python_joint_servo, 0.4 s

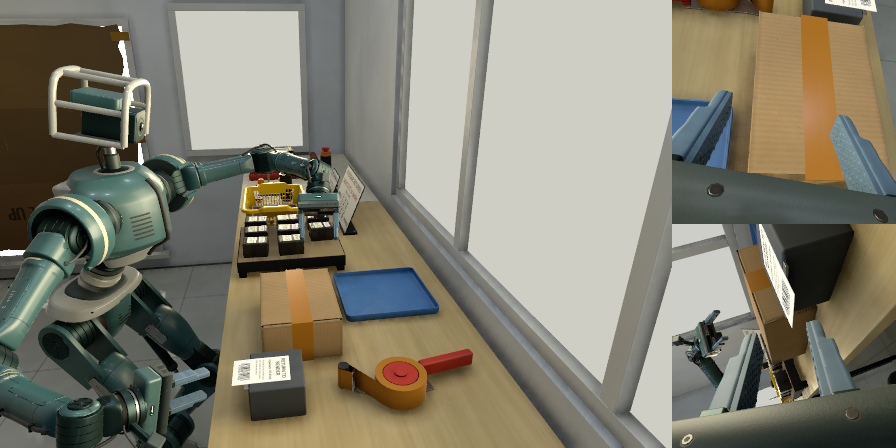R joints 1 62 11 77 134 -78 -172, 455 -434 105, 49 83 -26, -13 -23 -96, 36. L joints 100 35 -94 79 -50 52 -45, 576 42 218, 17 -76 -63, -98 -21 -1, 78. Torso joints 292. Base. Camera 836 -1057 690, -18 91 -36, 98 19 -1
right.servo_j([0.010, 1.089, 0.195, 1.351, 2.333, -1.356, -3.000])
right.gripper.move(0.036)
left.servo_j([1.741, 0.618, -1.643, 1.383, -0.866, 0.914, -0.792])
left.gripper.move(0.078)
torso.move(0.292)
base.move(0.000, 0.000, 0.000)

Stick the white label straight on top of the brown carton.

right.servo_j([0.049, 1.030, 0.185, 1.357, 2.268, -1.355, -2.981])
